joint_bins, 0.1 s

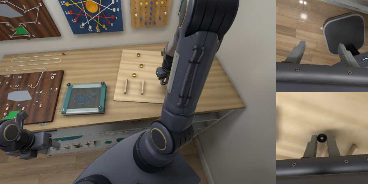R joints 6 20 -40 117 -3 34 -22, 309 -435 56, 0 0 -100, -31 -95 0, 21. L joints -3 9 6 131 -29 47 10, 311 199 121, 0 0 -100, -35 -94 0, 72. Torso joints 512. Base. Head -36 58. Camera 28 -41 691, 43 -31 -85, -59 -81 0

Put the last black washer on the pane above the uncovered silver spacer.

113 121 125 130 119 136 144 42 128 128 128 128 128 128 128 168 128 128 128 128 128 128
